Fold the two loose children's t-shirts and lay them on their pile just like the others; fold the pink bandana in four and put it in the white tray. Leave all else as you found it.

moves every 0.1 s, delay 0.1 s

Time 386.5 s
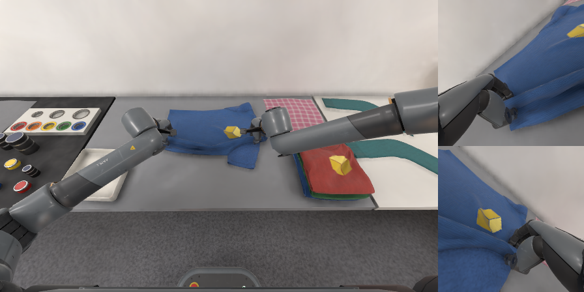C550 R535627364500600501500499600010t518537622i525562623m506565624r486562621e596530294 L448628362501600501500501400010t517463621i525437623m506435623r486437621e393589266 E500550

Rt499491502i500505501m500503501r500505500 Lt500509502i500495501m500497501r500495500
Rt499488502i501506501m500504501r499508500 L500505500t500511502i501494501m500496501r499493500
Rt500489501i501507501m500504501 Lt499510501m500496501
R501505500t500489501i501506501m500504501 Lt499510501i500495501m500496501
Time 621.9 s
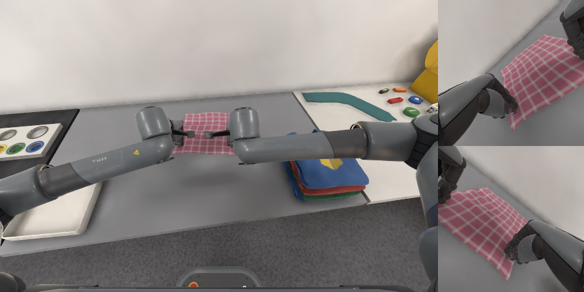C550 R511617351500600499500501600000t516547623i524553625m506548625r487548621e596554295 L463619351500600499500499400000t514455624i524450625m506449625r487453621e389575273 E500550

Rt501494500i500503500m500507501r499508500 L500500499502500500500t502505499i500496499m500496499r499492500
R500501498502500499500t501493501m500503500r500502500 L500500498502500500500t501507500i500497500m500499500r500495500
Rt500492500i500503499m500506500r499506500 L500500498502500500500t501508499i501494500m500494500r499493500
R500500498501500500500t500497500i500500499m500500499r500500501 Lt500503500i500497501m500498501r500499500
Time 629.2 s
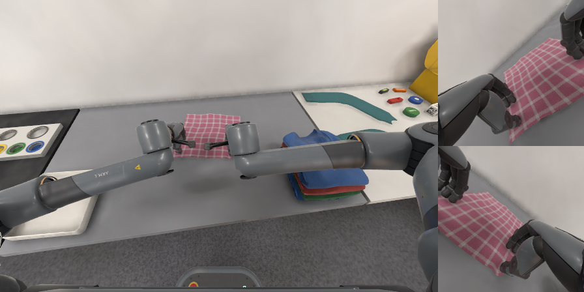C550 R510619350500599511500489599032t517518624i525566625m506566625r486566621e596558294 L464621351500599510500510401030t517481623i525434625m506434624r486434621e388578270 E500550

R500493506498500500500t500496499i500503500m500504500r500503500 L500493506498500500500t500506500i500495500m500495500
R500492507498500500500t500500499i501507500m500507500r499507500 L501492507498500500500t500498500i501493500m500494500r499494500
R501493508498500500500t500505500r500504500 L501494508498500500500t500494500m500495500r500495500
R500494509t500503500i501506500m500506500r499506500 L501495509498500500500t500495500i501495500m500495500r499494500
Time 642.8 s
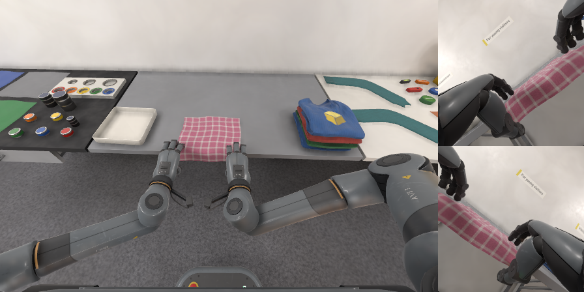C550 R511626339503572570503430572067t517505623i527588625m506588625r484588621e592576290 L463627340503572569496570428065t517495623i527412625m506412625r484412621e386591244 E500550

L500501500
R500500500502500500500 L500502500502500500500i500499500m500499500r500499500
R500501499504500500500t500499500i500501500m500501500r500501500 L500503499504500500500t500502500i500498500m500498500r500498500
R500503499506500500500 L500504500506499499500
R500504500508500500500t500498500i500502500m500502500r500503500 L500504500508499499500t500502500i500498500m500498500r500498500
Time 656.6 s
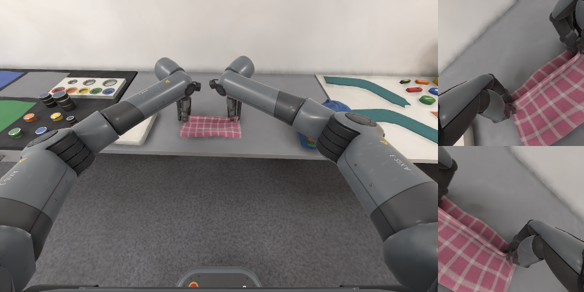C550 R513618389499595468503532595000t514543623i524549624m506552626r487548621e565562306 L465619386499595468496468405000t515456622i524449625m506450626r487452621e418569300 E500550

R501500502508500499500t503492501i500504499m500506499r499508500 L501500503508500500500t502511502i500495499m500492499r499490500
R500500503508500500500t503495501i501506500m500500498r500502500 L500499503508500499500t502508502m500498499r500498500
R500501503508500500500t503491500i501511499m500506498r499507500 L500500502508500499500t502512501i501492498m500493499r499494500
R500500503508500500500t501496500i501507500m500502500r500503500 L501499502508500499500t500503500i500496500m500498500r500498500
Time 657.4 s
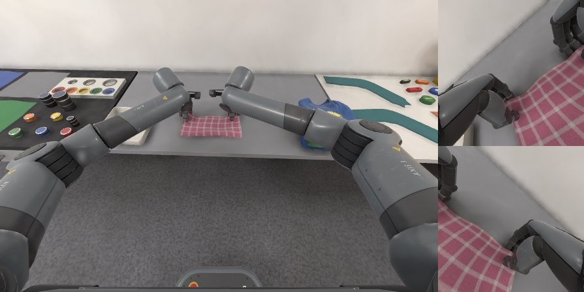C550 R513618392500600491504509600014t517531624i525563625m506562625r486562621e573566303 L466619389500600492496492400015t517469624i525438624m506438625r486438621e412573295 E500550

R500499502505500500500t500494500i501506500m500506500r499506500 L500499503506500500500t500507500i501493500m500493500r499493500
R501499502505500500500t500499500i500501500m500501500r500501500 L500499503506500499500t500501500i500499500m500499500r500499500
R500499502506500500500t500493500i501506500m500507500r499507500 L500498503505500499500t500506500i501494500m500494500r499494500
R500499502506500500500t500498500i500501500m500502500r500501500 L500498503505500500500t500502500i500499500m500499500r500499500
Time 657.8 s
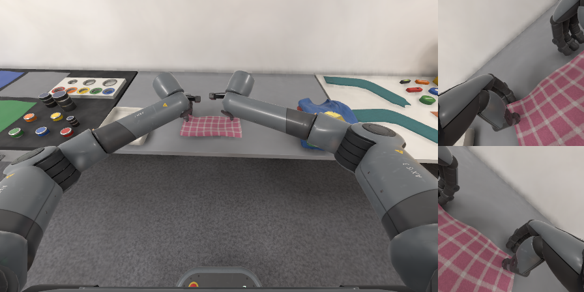C550 R513618393500600500504500600024t517527624i525567625m506567625r486567621e575567302 L466619391500600501496501400026t517474624i525432625m506432625r486432621e410575293 E500550

R500498503504500500500t500493500i501506500m500507500r499506500 L500498504504500500500t500507500i501493500m500493500r499493500
R500498504502500500500t500499500i500501500m500501500r500501500 L500499504503500500500t500502500i500499500m500499500r500499500
R500498504502500500500t500494500i501506500m500506500r499506500 L500498505t500506500i501494500m500494500r499494500
R500497503t500499500i500501500m500501500r500501500 L500498504501500500500t500501500i500499500m500499500r500499500
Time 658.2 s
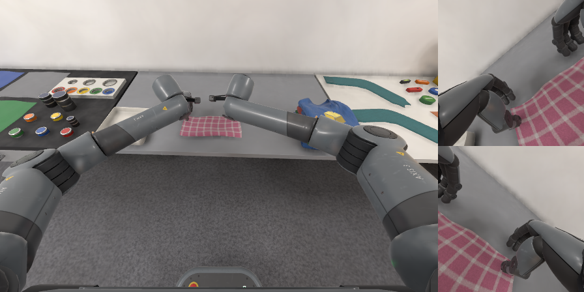C550 R513617395500600506504494600034t517522624i526572625m506572625r485572621e576567302 L466618393501600507496507400035t517479624i526427625m506427625r485427621e409576292 E500550

R501496502501500500500t500493500i501507500m500506500r499506500 L501496504t500507500i501493500m500493500r499493500
R500495502t500498500i500501500m500501500r500501500 L501495504501500500500t500502500i500499500m500499500r500499500
R501492502t500493500i501506500m500506500r499506500 L500493504500500500500t500507500i501494500m500494500r499494500
R501489502499500500500t500499500i500501500m500501500r500501500 L500490504499500500500t500501500i500499500m500499500r500499500
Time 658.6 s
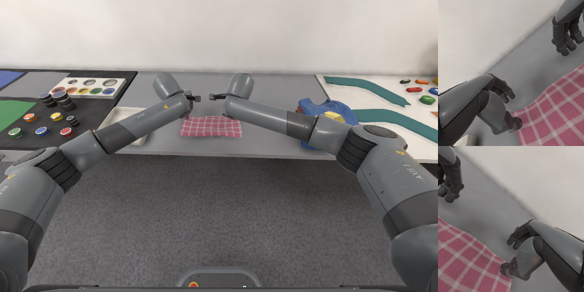C550 R513616396500600508504492600043t517517624i526577625m506577625r485576621e576567302 L466617395501600508496508400044t517484624i526423625m506422625r485422621e410575293 E500550

R502486502498500500500t500494500i501506500m500506500r499507500 L500486503t500506500i501493500m500494500r499493500
R502485501t500499500i500501500m500501500r500502500e500489503 L500485502499500500500t500501500i500498500m500499500r500499500e499489505
R502487501499500500500t500493500i501506500m500506500r499507500 L500486502498500500500t500507500i501494500m500494500r499494500e501490505
R501489500i501505500m500505500 L500489502t500511500i501490500m500490500r499490500e502494503
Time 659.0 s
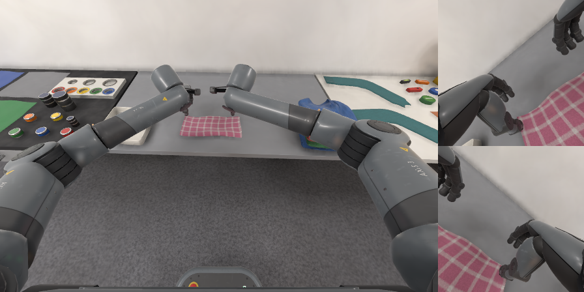C550 R514610397500600506504494600051t517513624i527581625m506581625r484581621e576564303 L466612396501600507496507400053t517488624i527418625m506418625r484418621e411572295 E500550

R501494500499500500500
L500498500
hold
hold
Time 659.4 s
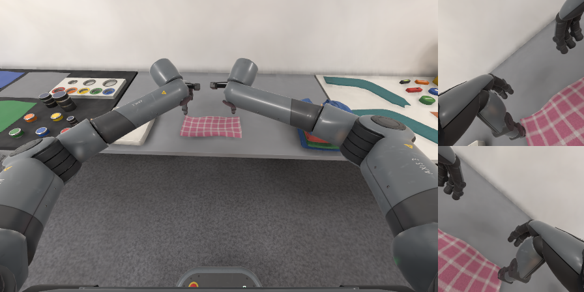C550 R514607397500600505504495600061t517508624i527585625m506586625r484586621e576562303 L466609397501600505496505400073t517498624i528408625m506409625r483408621e412571296 E500550

R502499497 L501500499500502500500m500499500
R505499494501499500500 L503500498500505500500t500501500i500499500m500498500r500499500
R509498491502499500500 L504500497500508500500
R511497488503499500500 L506500496500510500500t500502500i500498500m500498500r500498500
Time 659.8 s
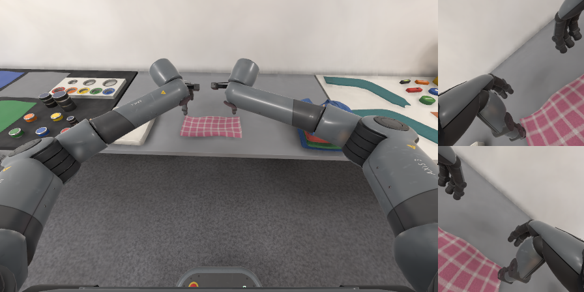C550 R515607396500600506503494600061t517508624i527585625m506586625r484586621e578562303 L467609396501600505492505400075t517499624i528408625m506408625r483408621e411571296 E500550

R512496485503498500500 L507499495500513501500
R514496482503498500500 L508499495499515501500t500502500i500497500m500498500r500497500
R515496481504498500500 L509499494499516500500m500498500
R514497482504498500500 L509500494499516500500t500502500i500497500m500497500r500497500
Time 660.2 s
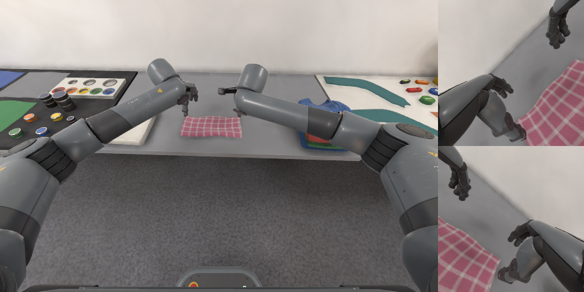C550 R521605390500599511501489599061t517508624i527585625m506586625r484586621e587563298 L470609394501600504473504404079t516501624i528406625m506406625r483406621e410570295 E500550

R513498482504498500500 L509500494500516500500
R512498482503498500500 L509500494500516500500t501503500i500498500m500497500r500498500
R511498482503498500500 L509501493499516501500
R509498482504498500500e518497486 L509500494499516501500t500502500i500498500m500498500r500498500
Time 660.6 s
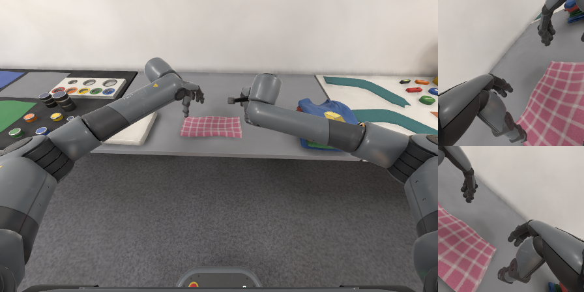C550 R526604382500599517498483599061t517508624i527585625m506586625r484586621e597564291 L474609392502600504451504413084t516504624i528403625m506403625r483403621e409569295 E500550

R508499482504498500500 L509500494499516500500t500501500
R506500482503498500500 L509500494499515500500t500502500i500498500m500498500r500497499
R505500482504498500500 L509501493499515501500
R504500482505497501500t500499500i500501500m500501500r500501500 L509501493500516501500t500502500i500499500m500498500
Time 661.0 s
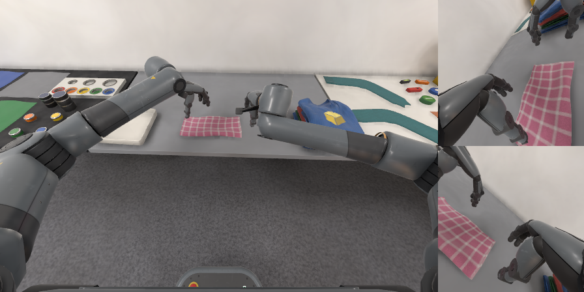C550 R530604374499597523495477597061t517508624i527585625m506586625r484586621e605563285 L477609389501600502431502427089t517506624i528400625m506401625r483401621e410567297 E500550

R503501482505497501500 L510501493500516500500i500499500r500499500
R502501483506497501500 L511501492500516500500t500501500i500499500m500498500r500499500e506496505
R502502484506497501500 L511502491500516500500i500499500
R502502484506498501500i500501500m500501500r500501500 L511502491499516500500t500501500i500499500m500498500r500498500
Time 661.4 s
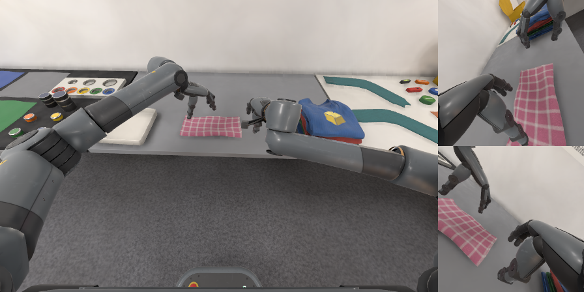C550 R531604367497595531491469595063t516507624i527586625m506586625r484587621e610565278 L482610386501600501416502446093t517508623i529399625m506399625r483399621e413566298 E500550

R502502483506498501500 L511502492499516501500t500501500i500499500
R502503483506497501500t500499500 L511502492500516501500t500502500i500499500m500498500r500498500
R502503482506497501500e509500484 L510503492500516500500
R501504481506497500500i500501500m500501500e509500484 L510505493500516500500t500502500i500499500m500498500r500498500
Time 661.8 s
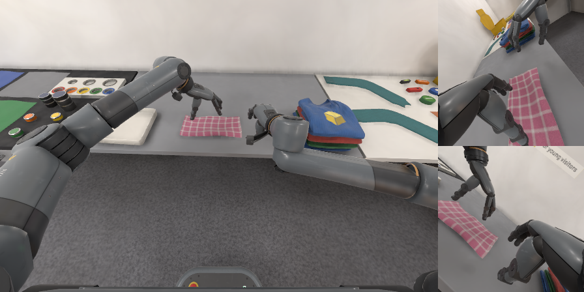C550 R532604360494592540488460591064t516507624i527587625m506587625r484587621e615566271 L487611382500600501405501469096t517509623i529397625m506397625r482397621e417566300 E500550

R500505480506497500500e508503483 L508505495500516501500
R500505479506497501500t500499500m500501500r500501500e507504482 L507505495500515501500
R499505480507497502500e507504482 L505506497500512500500i500499500
R498506482507497502500t501498500i500501500m500501500r500502500 L503508498499510500500
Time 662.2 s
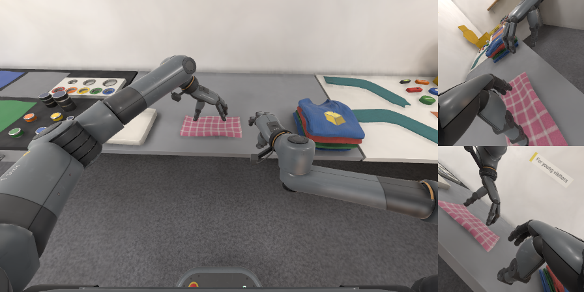C550 R532606351492587548484452586065t516506624i527588625m506588625r484588621e618567263 L490613379500600501400500492096t516511623i529396624m506395625r482395621e423565303 E500550

R497506485506498501500r500501500 L502508499499507500500
R497505488505498501500 L501506499500504500500
L500503500
R499501498 L500501500
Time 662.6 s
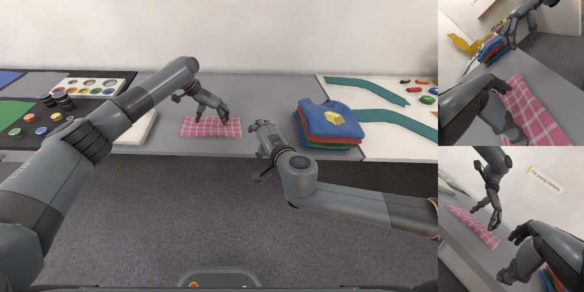C550 R531608344488582556482443580068t517505624i527588625m506589625r484589621e620570257 L491616379500600500400500504096t516511622i529397625m506395625r482395621e428566304 E500550

hold
hold
L500501500
L500503500
L500505500500501500500
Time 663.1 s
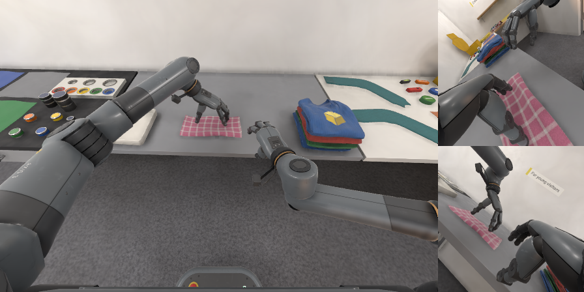C550 R531609344488582556482443580068t517504624i527588625m506589625r484589621e620570257 L491617379500600500400500504096t516511622i529397625m506395625r482395621e428566304 E500550

L500507500
L500507500
L500507500
L499506500
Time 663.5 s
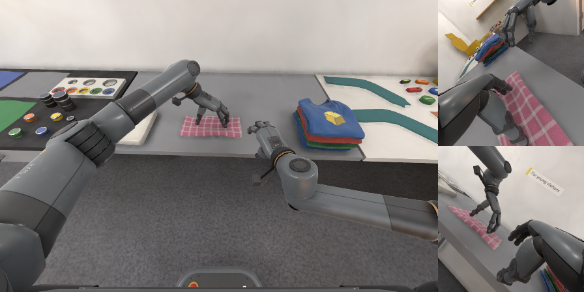C550 R531609344488582556482443580068t517504624i527588625m506589625r484589621e620570257 L491619379500600500400500505096t516511622i529397625m506395625r482395621e429567304 E500550

L499505499
L500503499
L500503500
hold
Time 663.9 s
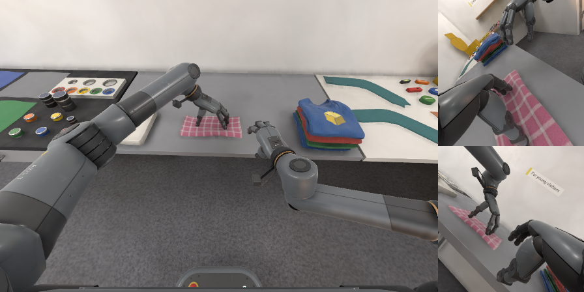C550 R531609344488582556482443580068t517504624i527588625m506589625r484589621e620570257 L491621379501600500400500505096t516511622i529397625m506395625r482395621e429568304 E500550

hold
L500503500500499501500
L500503500500497501500
L499502499499495501500m500501500
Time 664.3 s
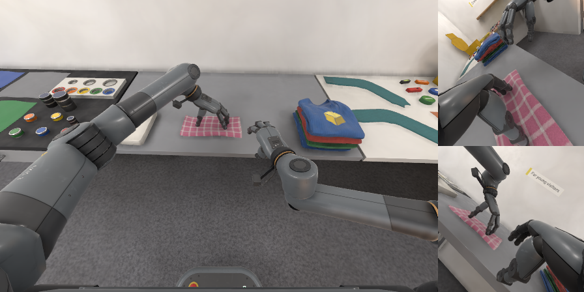C550 R531609344488582556482443580068t517504624i527588625m506589625r484589621e620570257 L492621379501600501400501504096t516511622i529397625m506395625r482395621e429568304 E500550

L499502500499492501500
L500503500500489501500
L500503500500488501500
L499502499500488501500
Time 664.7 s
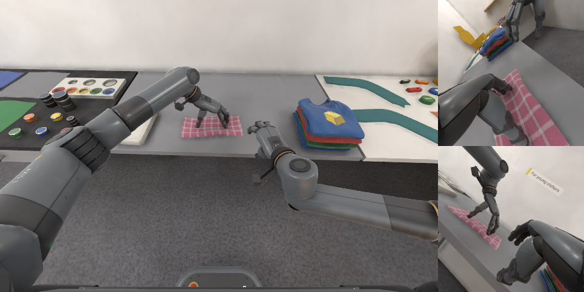C550 R531609344488582556482443580068t517504624i527588625m506589625r484589621e620570257 L492622379501600501400501491096t516511622i529397625m506395624r482395621e425569302 E500550

L500502499500488501500
L500503500500488501500
L500503500499488501500
L499503500499488501500
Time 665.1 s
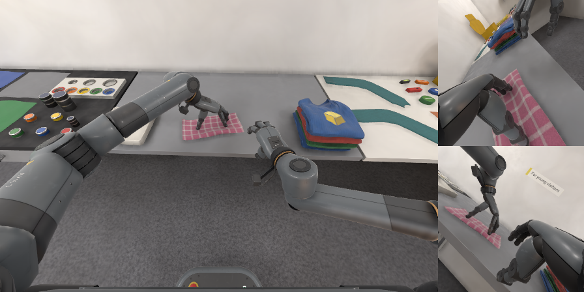C550 R531609344488582556482443580068t517504624i527588625m506589625r484589621e620570257 L492622379500600501404501473096t516511622i529397625m506394624r482395621e421571300 E500550

L499503500500489500500m500502501
L499503499500489500500
L499503499499490501500
L500503500499493501500
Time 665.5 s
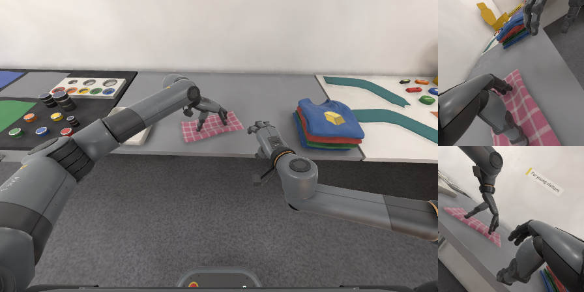C550 R531609344488582556482443580068t517504624i527588625m506589625r484589621e620570257 L492622378501600501409501458096t516511622i529397625m506394624r482395621e417572298 E500550

Lm500503500
L499504500
L499504500499499501500
Lm500502501
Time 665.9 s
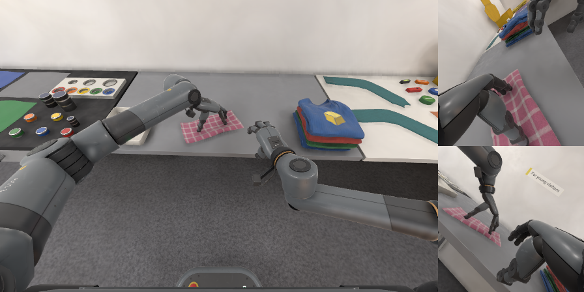C550 R531609344488582556482443580068t517504624i527588625m506589625r484589621e620570257 L492622379501600501411501454096t516511622i529397625m506395624r482395621e416573298 E500550

Lt501499500
Li500498499
L499503499499497501500
L499503499499494501500
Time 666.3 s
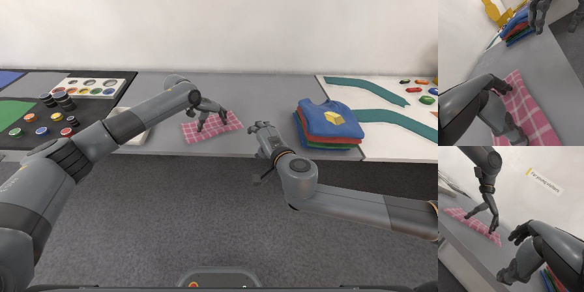C550 R531609344488582556482443580068t517504624i527588625m506589625r484589621e620570257 L492622379501600501411501453096t517511622i529398625m506395624r482395621e416573298 E500550

L499504500499491501500i500497499m500502501
L500504500499489501500
L500503499499488501500i500496499
L499504499499488501500i500497499
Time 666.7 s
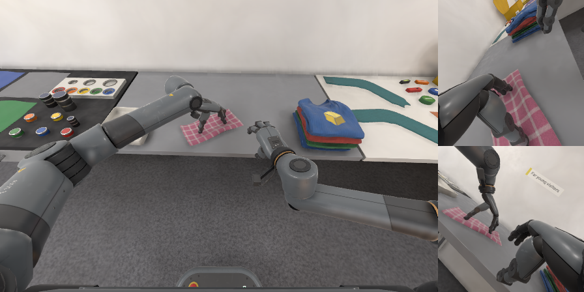C550 R531609344488582556482443580068t517504624i527588625m506589625r484589621e620570257 L492622378501600501419501442096t517511622i529398625m506395625r482395621e415574297 E500550

L499504499499488501500
L500504499499488501500
L500503500499488501500
L500503499499487501500i500501500
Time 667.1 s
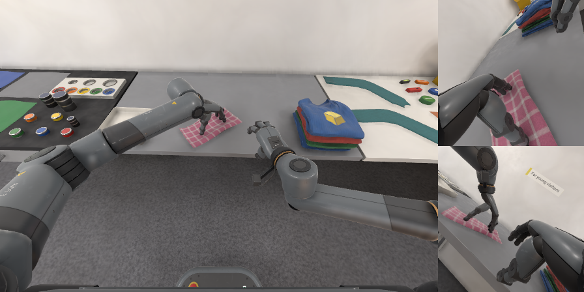C550 R531609344488582556482443580068t517504624i527588625m506589625r484589621e620570257 L493622378500600501430501429096t517511622i529395624m506395625r482395621e414576295 E500550

L500504499499487501500
L500504499499488501500
L500504499499488501500
L500504499499487501500
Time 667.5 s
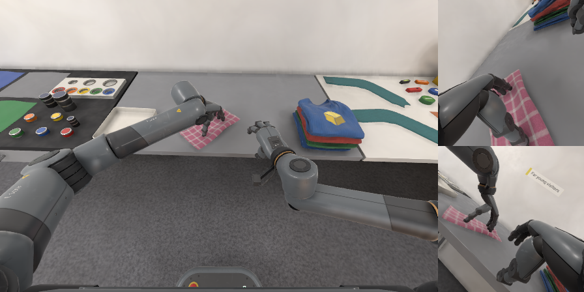C550 R531609344488582556482443580068t517504624i527588625m506589625r484589621e620570257 L493622378500600501444501417096t517511622i529396624m506395625r482395621e415578294 E500550

L499504499499487501500
L500504499499488500500
L500504499499488500500t500501500
L500503499499487501500
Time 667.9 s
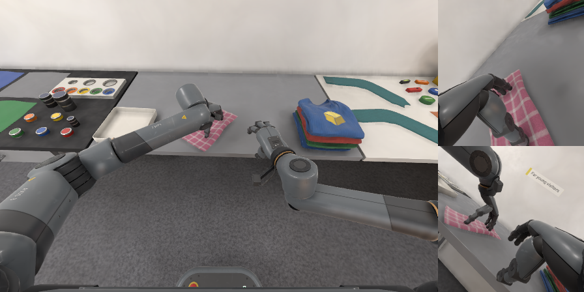C550 R531609344488582556482443580068t517504624i527588625m506589625r484589621e620570257 L493622378500600502460502409096t517511622i529396624m506395625r482395621e416580294 E500550

L500504499498487501500m500502500
L500504499499488500500t500499500
L499504499499488501500
L500503499499488501500
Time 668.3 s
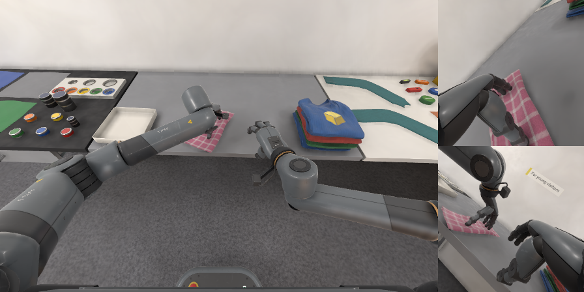C550 R530609344488582556482443580068t517504624i527588625m506589625r484589621e620570257 L493622378499600502477502403096t517512622i529396624m506396624r482395621e419582294 E500550

L501503499499487500500
L500503499499487500500
L500504499499488500500
L500504499499488500500m500501501
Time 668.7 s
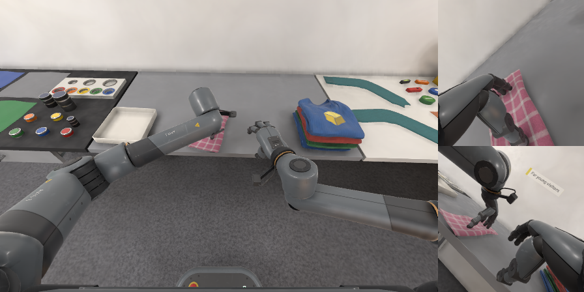C550 R531609344488582556482443580068t517504624i527588625m506589625r484589621e620570257 L494622377499600501495501400096t517511622i529396624m506396624r482395621e422584294 E500550

L500503499499490500500
L500503499499493500500t501499500
L499503500499496501500
Lt501497500
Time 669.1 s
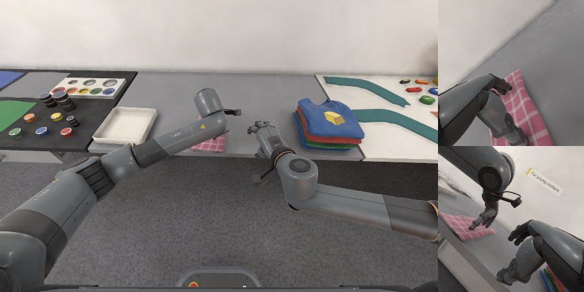C550 R530609344488582556482443580068t517504624i527588625m506589625r484589621e620570257 L494622377499600502507502400096t517511622i529396624m506395625r482395621e425585294 E500550

Lt501496500
hold
Lt500497501
Lt500498501
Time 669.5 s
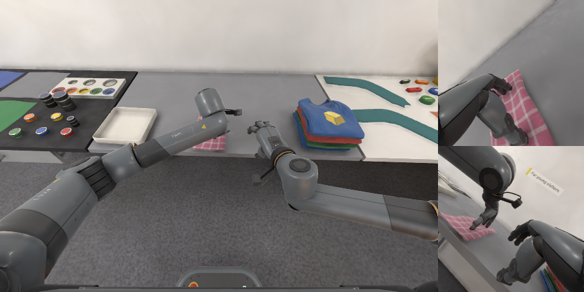C550 R531609344488582556482443580068t517504624i527588625m506589625r484589621e620570257 L494622377498600502507502400095t518507622i529396624m506395625r482395621e426585295 E500550

hold
Lm500502500
hold
hold
hold
hold
hold
Lm500502501
hold
hold
hold
hold
hold
hold
hold
Lt499499500
hold
Lm500502500
hold
hold
hold
hold
hold
hold
Lt501500500
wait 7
Lm500501501
hold
hold
hold
Lt500499500
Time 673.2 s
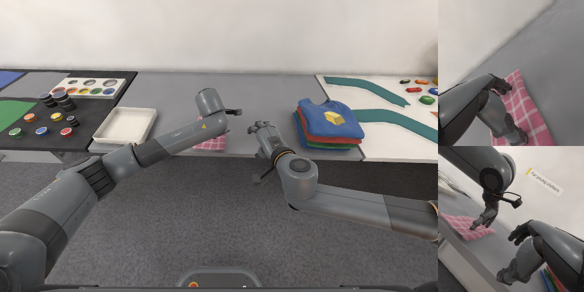C550 R531609344488582556482443580068t517504624i527588625m506589625r484589621e620570257 L494622377498600501507502400094t517507622i529396624m506395625r482395621e426585295 E500550

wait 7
L499504499
L499503497
L499503495
L500503492m500502500
L500503490m500503500
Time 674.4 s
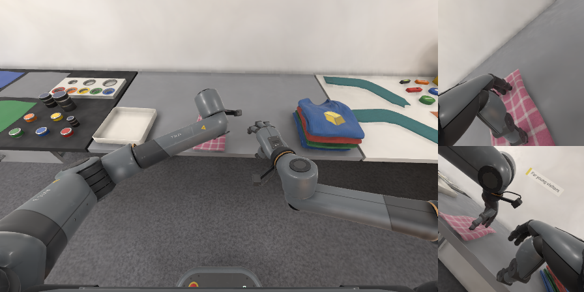C550 R531609344488582556482443580068t517504624i527588625m506589625r484589621e620570257 L494622376498600501507502400094t518506622i529396624m506394625r482395621e425585294 E500550

L500503489
L499503489
L499503489
L499503489
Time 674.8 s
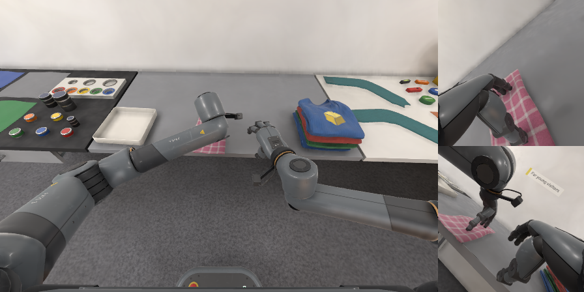C550 R531609344488582556482443580068t517504624i527588625m506589625r484589621e620570257 L494622372498600501507501400094t518506622i529396624m506395624r482395621e423587293 E500550

L500503489
L500503489
L500503489
L500503489
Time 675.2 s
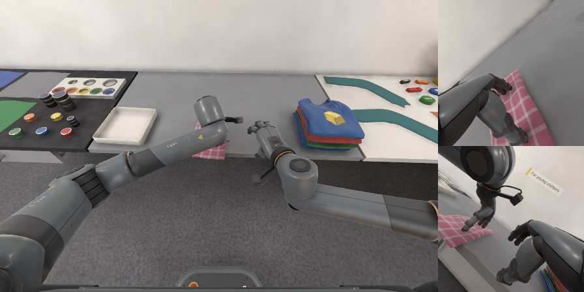C550 R531609344488582556482443580068t517504624i527588625m506589625r484589621e620570257 L494622367498600501508501400094t518506622i529396624m506395624r482395621e422588291 E500550

L500503491
L499503494
hold
L500503498
